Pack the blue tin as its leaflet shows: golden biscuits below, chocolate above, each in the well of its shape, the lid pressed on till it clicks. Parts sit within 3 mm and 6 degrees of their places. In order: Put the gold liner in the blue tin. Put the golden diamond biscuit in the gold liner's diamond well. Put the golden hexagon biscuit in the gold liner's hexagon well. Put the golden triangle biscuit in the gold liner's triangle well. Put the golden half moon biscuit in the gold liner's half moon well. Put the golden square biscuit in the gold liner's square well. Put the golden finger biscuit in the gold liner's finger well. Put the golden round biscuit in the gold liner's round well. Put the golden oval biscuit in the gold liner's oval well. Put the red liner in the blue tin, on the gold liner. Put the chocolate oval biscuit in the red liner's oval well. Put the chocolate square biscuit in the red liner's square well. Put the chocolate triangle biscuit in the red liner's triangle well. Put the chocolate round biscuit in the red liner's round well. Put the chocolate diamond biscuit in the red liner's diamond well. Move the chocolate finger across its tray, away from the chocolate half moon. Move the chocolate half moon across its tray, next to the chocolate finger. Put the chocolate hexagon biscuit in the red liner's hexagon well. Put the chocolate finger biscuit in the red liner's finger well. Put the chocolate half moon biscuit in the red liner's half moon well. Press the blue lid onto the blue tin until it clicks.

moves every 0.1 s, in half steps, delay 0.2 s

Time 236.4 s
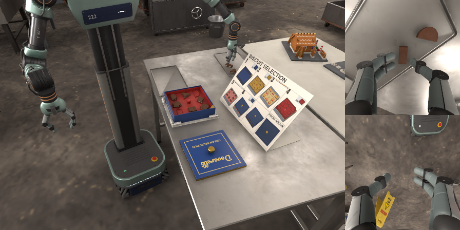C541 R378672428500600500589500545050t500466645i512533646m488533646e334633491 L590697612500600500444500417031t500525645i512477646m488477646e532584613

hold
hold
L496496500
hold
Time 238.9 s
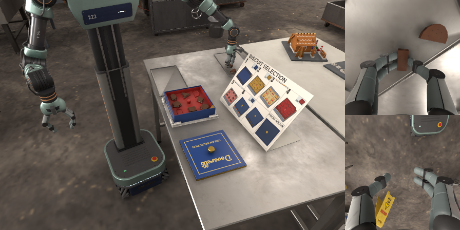C541 R378672428500600500589500545050t500466645i512533646m488533646e334633491 L589705612500600500443500418019t500518645i512482647m488482646e528596611

L498494501i500504499
L498486501
L501464497
L501446487
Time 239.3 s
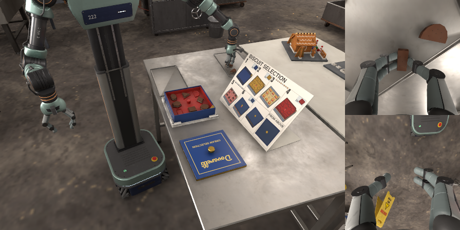C541 R378672428500600500589500545050t500466645i512533646m488533646e334633491 L589704612500600500443500418019t500518645i512483647m488482646e528595611

L501450454500504500500
L500464422498508501500
L495476400498512501500
L490488392500512500500
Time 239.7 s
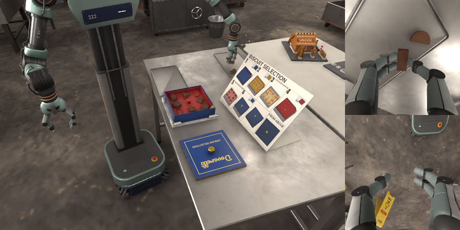C541 R378672428500600500589500545050t500466645i512533646m488533646e334633491 L590695605500600500441500419018t500518645i512483647m488482646e533581612

L480494389500512500500
L471496393498514501500
L461494399498514501500
L454490398497514499500
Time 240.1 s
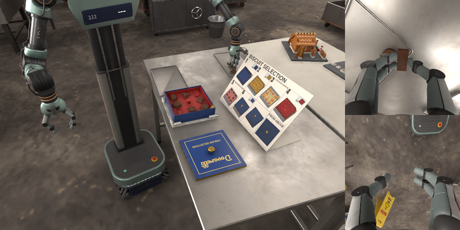C541 R378672427500600500589500545050t500466645i512533646m488533646e334633491 L587693581500600500434500425018t500518645i512483647m488482646e537578608

L445482404499514498500
L438476409500514500500
L432472414500514500500
L428472419498514501500
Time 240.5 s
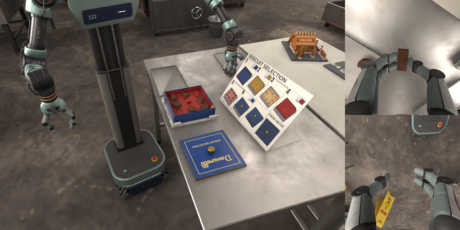C541 R378672428500600500589500545050t500466645i512533646m488533646e334633491 L577691560500600500426500433018t500518645i512483647m488482646e536582607

L424474421498514501500
L421478424500514500500
L416484427500514500500
L414488427499514503500
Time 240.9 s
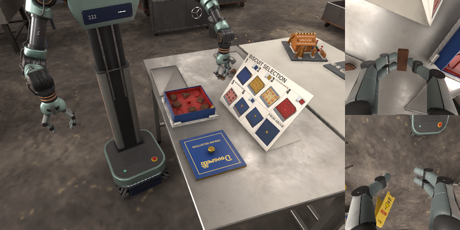C541 R378672428500600500589500545050t500466645i512533646m488533646e334633491 L561685542500600500419500441018t500518645i512483647m488482646e535587607

L413494426499514503500
L414498427500514500500
L411498426500514500500
L414496427500514500500
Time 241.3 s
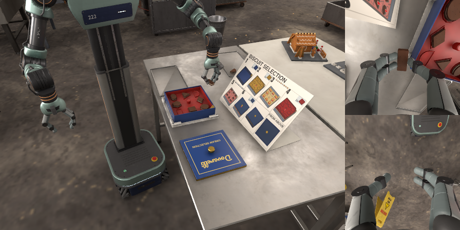C541 R378672428500600500589500545050t500466645i512533646m488533646e334633491 L543684526500600499414499450018t500518645i512483647m488482646e523609603

L416498429500514500500
L417500424500514500500
L420498423500514500500
L423498419500514500500
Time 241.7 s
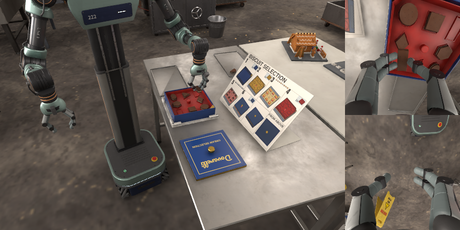C541 R378672428500600500589500545050t500466645i512533646m488533646e334633491 L525683510500600499409499459018t500518645i512483647m488482646e502633587

L428500415499514498500
L435504416499514498500
L451514429500510500500
L466524443500508500500
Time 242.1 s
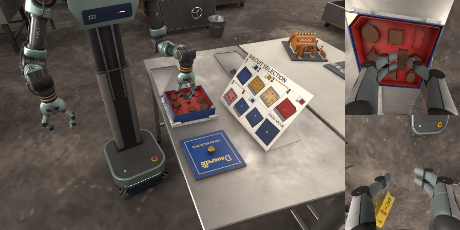C541 R378672427500600500589500545050t500466645i512533646m488533646e334633491 L509684491500600499405500469018t500518645i512483647m488482646e477642564

L483532468
L497532493
L502520504
L500506504
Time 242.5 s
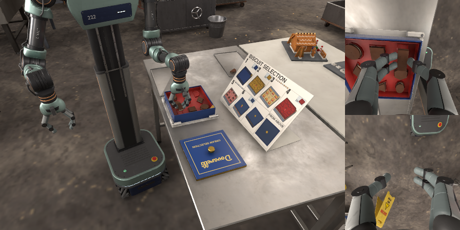C541 R378672427500600500589500545050t500466645i512533646m488533646e334633491 L503690481500600500404500473018t500518645i512483647m488482646e467640551

hold
hold
hold
hold
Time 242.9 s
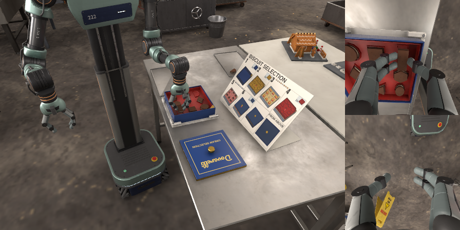C541 R378672428500600500589500545050t500466645i512533646m488533646e334633491 L503691481500600500404500473018t500518645i512483647m488482646e467641551

L503500503
L504500505
hold
hold
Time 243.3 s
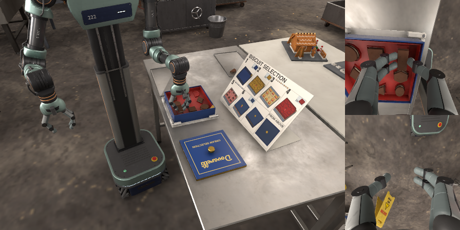C541 R378672427500600500589500545050t500466645i512533646m488533646e334633491 L503692481500600500404500473018t500518645i512483647m488482646e467641552

Lt500496499i500505498m500504499
hold
L499506503
L499516503502500499500
L497522503502498499500
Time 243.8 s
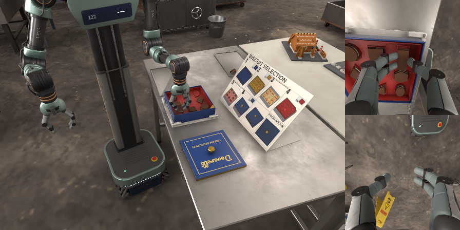C541 R378672427500600500589500545050t500466645i512533646m488533646e334633491 L503692481500600500404500473018t500518645i512483646m488482646e467641552

L497520503
L499514503
L499506503
L501502502t500498499i500502499m500502499
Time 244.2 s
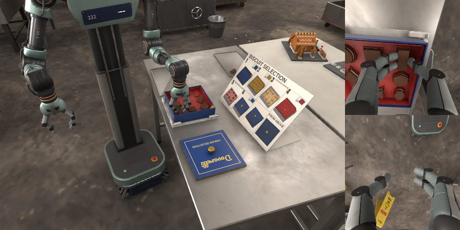C541 R378672427500600500589500545050t500466645i512533646m488533646e334633491 L503696481500600501404501472018t500518645i512483646m488483646e467641552

Lt500499500i500500501m500499500
Lt500501500i500498500m500498500
Lt500502500i500497500m500497500
Lm500498500
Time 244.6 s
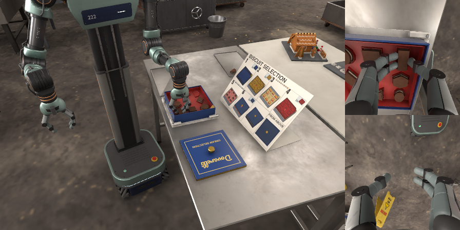C541 R378672428500600500589500545050t500466645i512533646m488533646e334633491 L503697481500600501404501472019t500519645i512483646m488483646e467641552

hold
L502498504t500504500i500497500m500497500
L502494504
L499478503t500504500m500498500
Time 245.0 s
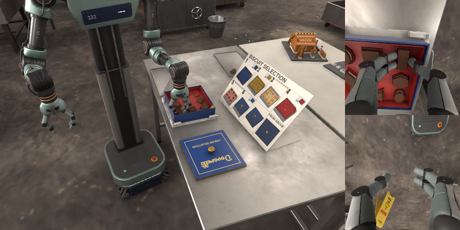C541 R378672427500600500589500545050t500466645i512533646m488533646e334633491 L503697481500600501404500472023t500520645i512481646m488480646e467641552

L499456503
L502446514t500502500i500497500m500498500
L509446537
L516460565
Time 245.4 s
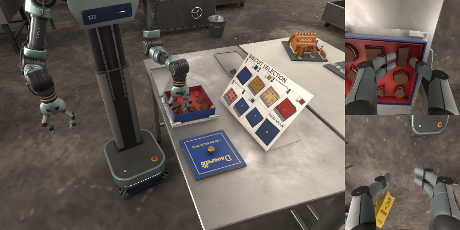C541 R378672427500600500589500545050t500466645i512533646m488533646e334633491 L503692481500600500404500472030t500525645i512479646m488478646e467641552

L521478589500502500500i500499501
L522494601
L523500603
L522506595501502502500
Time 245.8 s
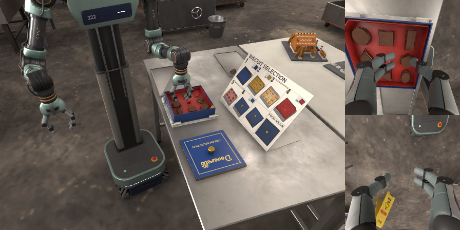C541 R378672427500600500589500545050t500466645i512533646m488533646e334633491 L506684494501600500404501473033t500526645i512476646m488476646e470642563

L519512583
L514518559
L507524532
L502522514
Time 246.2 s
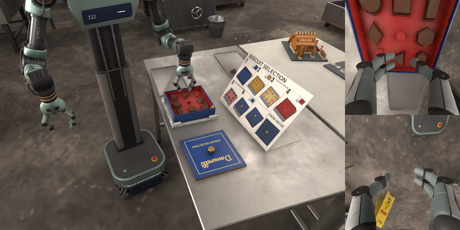C541 R378672428500600500589500545050t500466645i512533646m488533646e334633491 L510685514500600500403500474033t500526645i512476647m488476646e483638588

hold
L498502501
hold
hold
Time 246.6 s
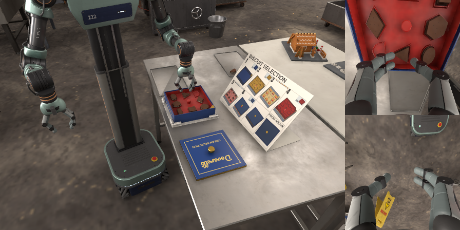C541 R378672427500600500589500545050t500466645i512533646m488533646e334633491 L511689518500600500403500474033t500526645i512476647m488476646e485636593

L500514500496500500500
L498528501492498501500
L498528501494498502500
L498522501496500502500
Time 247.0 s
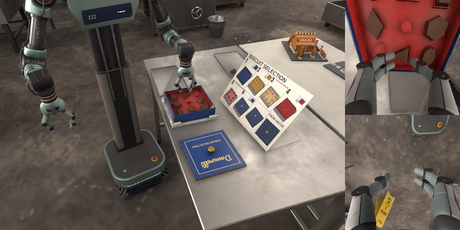C541 R378672427500600500589500545050t500466645i512533646m488533646e334633491 L511691518500600499403500474033t500526645i512476647m488476646e484636593

L498516501
L499510503
hold
hold
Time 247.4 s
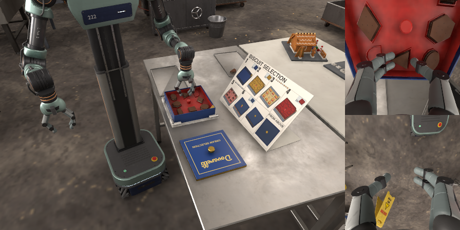C541 R378672428500600500589500545050t500466645i512533646m488533646e334633491 L511696518499600496404498474033t500526645i512476647m488476646e483636594

Lt500496500i500505500m500503501
Lt500490500i500506500m500509501
Lt500495500m500506500
Lt500495500i500506500m500506500
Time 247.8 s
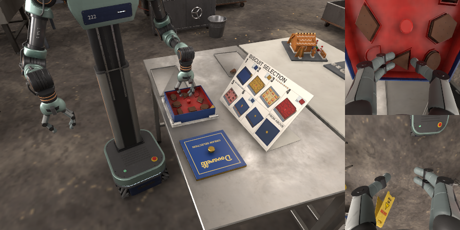C541 R378672427500600500589500545050t500466645i512533646m488533646e334633491 L511697518499600496404498474032t500525645i512476647m488476646e483636594

Lt500498499i500503499m500504498
Lt500494498i500504498m500505498
Li500504498m500506498
Lm500505499
hold
L499496503t500495499
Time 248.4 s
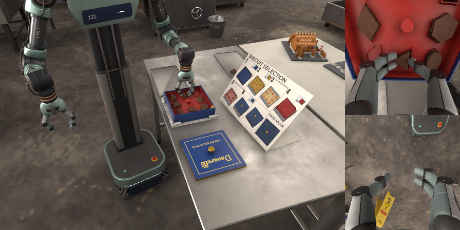C541 R378672427500600500589500545050t500466645i512533646m488533646e334633491 L511697518499600496404498474023t500521646i512480647m488480647e483636594

L499492503
L500484500502500499500
L498480501504500498500
L498478501506502498500
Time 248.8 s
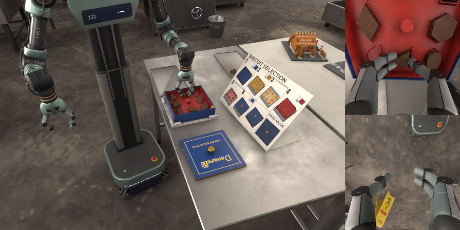C541 R378672427500600500589500545050t500466645i512533646m488533646e334633491 L511696518499600496404498474023t500520646i512480647m488480647e483636594

L499478503
L499486503t500495498i500505499m500506498
L499494503502500499500t500494498
hold
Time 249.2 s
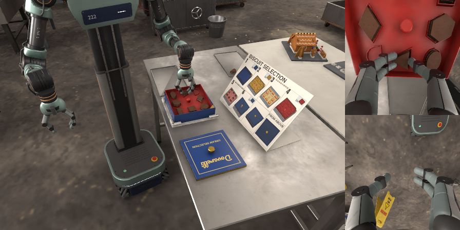C541 R378672427500600500589500545050t500466645i512533646m488533646e334633491 L511692518500600499403500474023t500520646i512480647m488480647e483636593

hold
hold
hold
hold
L498500501
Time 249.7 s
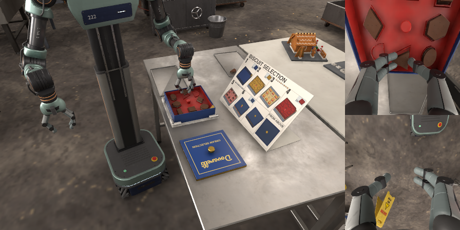C541 R378672427500600500589500545050t500466645i512533646m488533646e334633491 L511691518500600500403500474022t500520646i512481647m488481647e483637592

hold
hold
hold
L499512503
L497522503
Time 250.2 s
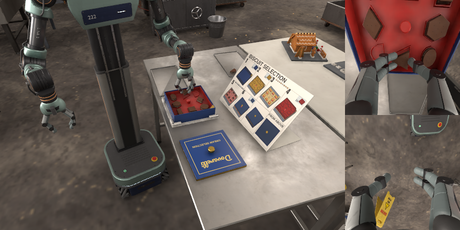C541 R378672427500600500589500545050t500466645i512533646m488533646e334633491 L510691518500600500403500474022t500520646i512481647m488481647e482637592

L497522503
L499516503
L499512503m500504499
Lt500497499i500502499m500503499
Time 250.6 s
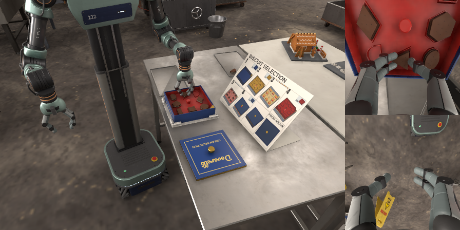C541 R378672427500600500589500545050t500466645i512533646m488533646e334633491 L510696518500600500403500474022t500520646i512481647m488481647e481637592

L499506503t500499500i500501500m500501500
Lt500501500i500499500m500499500
Lt500502500i500497501m500497501
Lt500503500i500496501m500496501
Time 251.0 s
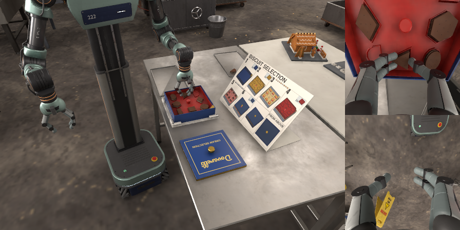C541 R378672428500600500589500545050t500466645i512533646m488533646e334633491 L510696518501600500403501474023t500521646i512481646m488481646e480637591

Lt500504500i500494501m500494501
Lt500507500i500489501m500489501
Lt500505499i500488500m500489500
Li500488501m500489501
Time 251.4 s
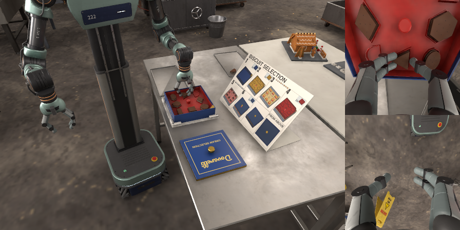C541 R378672428500600500589500545050t500466645i512533646m488533646e334633491 L510696518501600500403501474028t500525646i512480646m488480646e480637591

Li500490501m500491501
L502498504i500496501m500499500
L499472503i500502500m500503500
L502448504i500504500
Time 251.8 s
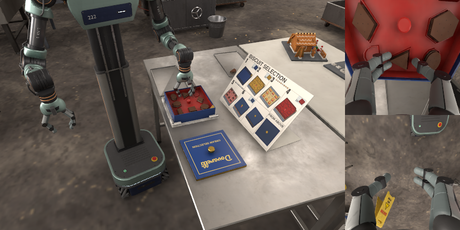C541 R378672427500600500589500545050t500466645i512533646m488533646e334633491 L510697518500600500403500474044t500529645i512468647m488468647e480637591

L517440515500506500500i500504500m500503500
L536448530500514500500t500497501i500504500m500504500
L561466544500522500500t500498500i500502499m500502499
L581484549501526502500i500503500m500503500
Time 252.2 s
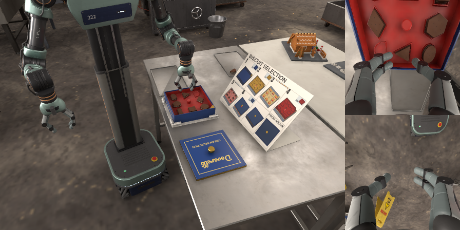C541 R378672427500600500589500545050t500466645i512533646m488533646e334633491 L512687520501600500403501477040t500529645i512471647m488472647e486635594

L592494549499528503500t500498499i500503499
L596498545498530501500t500499500i500502500
L597498540500532500500t500497500m500502500
L598496537500532500500t500500501m500501500
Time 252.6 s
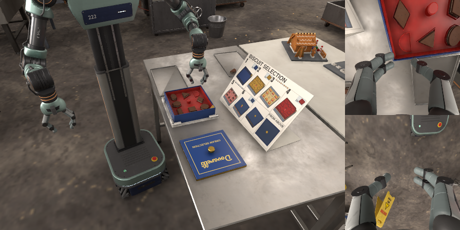C541 R378672428500600500589500545050t500466645i512533646m488533646e334633491 L530684530500600500400500497034t500526645i512475646m488475647e513616606

L598498537499530498500m500499500
L599504539499530498500m500499500
L596512543500530500500
L592518544500530500500
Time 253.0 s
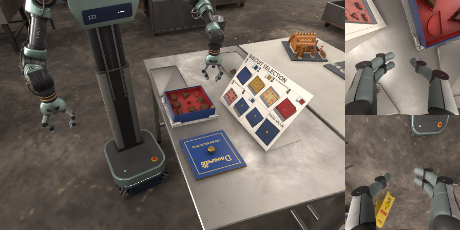C541 R378672427500600500589500545050t500466645i512533646m488533646e334633491 L552684538500600500402500521034t500526646i512475646m488475647e531594608

L590522549499530498500
L586524555499532498500
L577522566499532498500
L569520573499532498500
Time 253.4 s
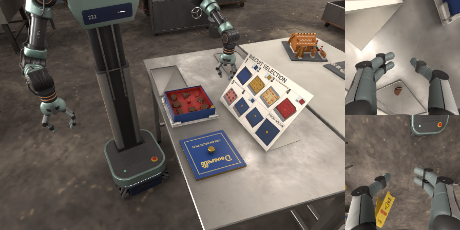C541 R378672428500600500589500545050t500466645i512533646m488533646e334633491 L573689548500600500409500542034t500526646i512475646m488475647e533592606

L561516585501532497500
L550508590502532499500
L538502597502530499500
L526502600499526498500
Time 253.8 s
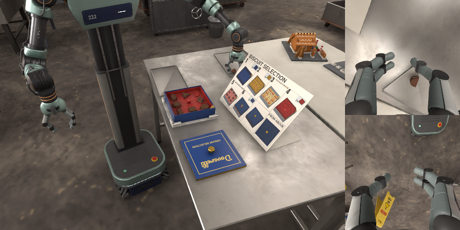C541 R378672428500600500589500545050t500466645i512533646m488533646e334633491 L588693564500600500422500562034t500526646i512475646m488475647e533593605

L513504594499524498500
L505506580502520499500
L500510556502512499500
L497514540500508500500
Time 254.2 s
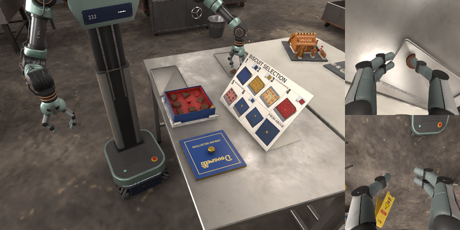C541 R378672428500600500589500545050t500466645i512533646m488533646e334633491 L593694585500600500435500576034t500526646i512475646m488475647e534588607

L495508519
L496502506
hold
hold
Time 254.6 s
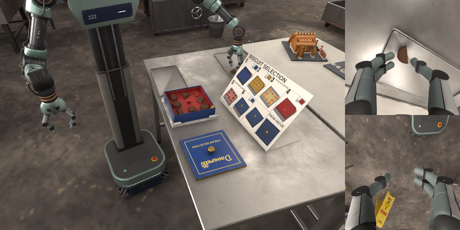C541 R378672428500600500589500545050t500466645i512533646m488533646e334633491 L593697592500600500439500579034t500526646i512475646m488475647e532589609

L498496501
hold
L498496501
L498494501
hold
L496496502
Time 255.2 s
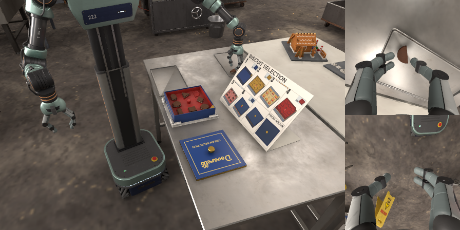C541 R378672428500600500589500545050t500466645i512533646m488533646e334633491 L593697592500600500439500579034t500526646i512475646m488475647e532589609

hold
hold
L496514502
L496532502
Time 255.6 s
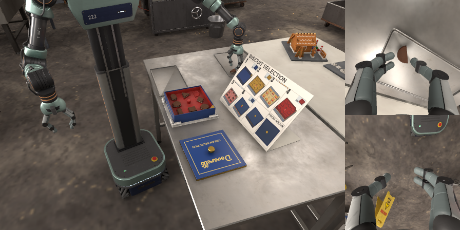C541 R378672428500600500589500545050t500466645i512533646m488533646e334633491 L593696592500600500439500579034t500526646i512475646m488475647e533589609

L496534500
L496526502
L496518502
L496510500
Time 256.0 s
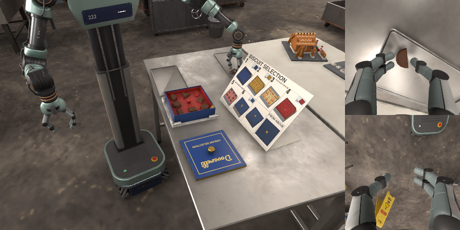C541 R378672428500600500589500545050t500466645i512533646m488533646e334633491 L593703592500600500439500579034t500526646i512475646m488475647e530596607

hold
hold
hold
Lt500494500i500508500m500509500
Li500510500m500511500
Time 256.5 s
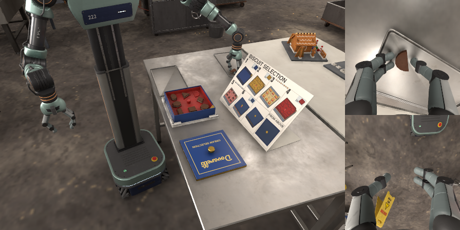C541 R378672428500600500589500545050t500466645i512533646m488533646e334633491 L592705592500600500439500579034t500526646i512475646m488475647e529600605

Lt500494500i500505500m500505500
Li500505500m500502500
Lt500496499i500501500m500502499
Lt500493498i500503499m500506498
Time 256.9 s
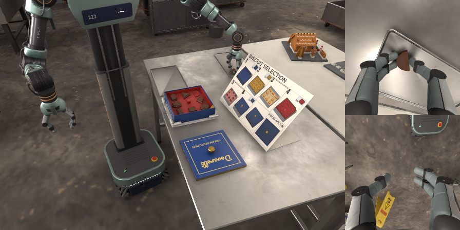C541 R378672428500600500589500545050t500466645i512533646m488533646e334633491 L592705592500600500439500579023t500522646i512482647m488481647e529600605

L498498501
L498494501i500504498m500506498
L500476500t500493498
L500454496
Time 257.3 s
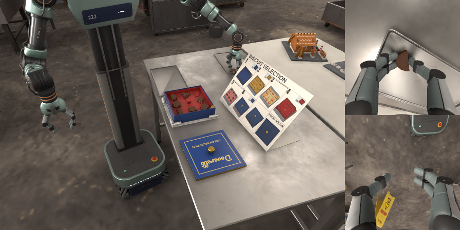C541 R378672428500600500589500545050t500466645i512533646m488533646e334633491 L592705592500600500439500579021t500520646i512482647m488482647e529600605

L496446474499494498500i500504499
L488454440499484498500
L479468413502478499500
L469480400502472499500
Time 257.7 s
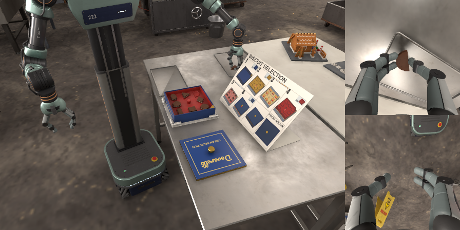C541 R378672428500600500589500545050t500466645i512533646m488533646e334633491 L592696588501600500436501577021t500520646i512483646m488482647e532590608

L455488402499470498500
L442488407499468498500
L431482416499468498500
L423474424498466496500
